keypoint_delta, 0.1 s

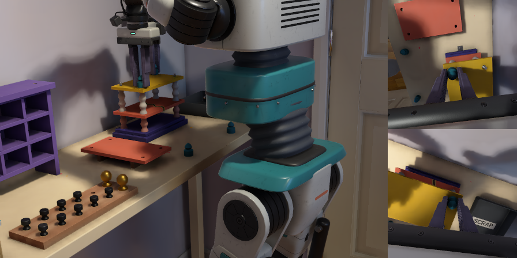R -148 324 1766, 0 100 0, 36 0 93, 25. L -173 324 1566, 0 100 0, -85 0 53, 26. Base. Camera 510, -1 29 96, 100 4 0

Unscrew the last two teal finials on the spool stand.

R500500500495500486505500514 L500500500487500508513500492 B500500500
